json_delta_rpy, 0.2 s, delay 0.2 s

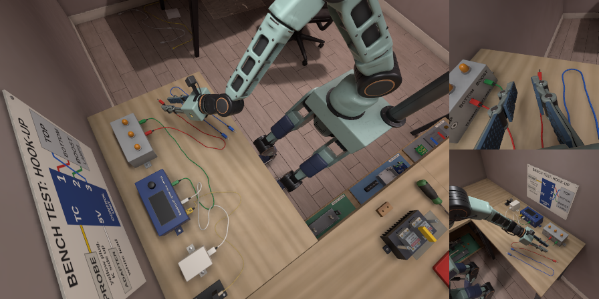R 578 -353 95, 43 -70 -57, -85 -52 0, 30. Camera 682 101 744, -26 -28 -93, -84 54 7

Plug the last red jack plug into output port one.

{"arm": {"position": {"x": -0.8, "y": -11.5, "z": -19.2}, "rotation": {"roll": 0.1, "pitch": -0.1, "yaw": -3.7}}}
